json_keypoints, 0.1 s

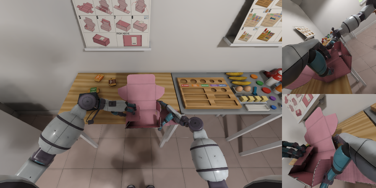R 496 -97 22, -6 92 -38, 100 7 0, 119, tips 18 -42 134, 29 153 138, 6 148 143. L 479 77 77, 13 -44 -89, -6 89 -45, 44, tips 21 -25 153, 30 -88 154, 6 -91 154. Base. Head 0 52. Camera 132 -1 718, 62 0 -79, 0 -100 0
{"right": {"points": [503.6, -207.7, 68.0, 427.1, -101.5, 22.4, 565.8, -92.4, 22.6], "thumb": [18.3, -42.3, 133.6], "index": [28.9, 153.3, 138.1], "middle": [5.9, 148.5, 142.6]}, "left": {"points": [463.3, 130.3, 184.1, 476.9, 105.9, 63.0, 480.8, 48.8, 91.9], "thumb": [21.3, -25.0, 152.9], "index": [29.8, -87.9, 154.4], "middle": [5.9, -91.1, 154.4]}, "base": [0.0, 0.0, 0.000], "head": [0.000, 0.907]}

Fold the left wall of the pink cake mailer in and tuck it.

{"right": {"points": [499.2, -206.0, 73.3, 426.3, -97.5, 26.8, 565.3, -93.3, 26.9], "thumb": [21.7, -27.7, 143.7], "index": [29.5, 154.9, 135.5], "middle": [5.9, 137.5, 150.6]}, "left": {"points": [462.2, 134.2, 184.9, 476.0, 112.2, 63.4, 480.7, 54.7, 91.3], "thumb": [21.5, -25.0, 152.9], "index": [30.8, -87.9, 154.3], "middle": [5.9, -91.1, 154.3]}, "base": [-0.1, -0.1, 0.000], "head": [-0.002, 0.908]}
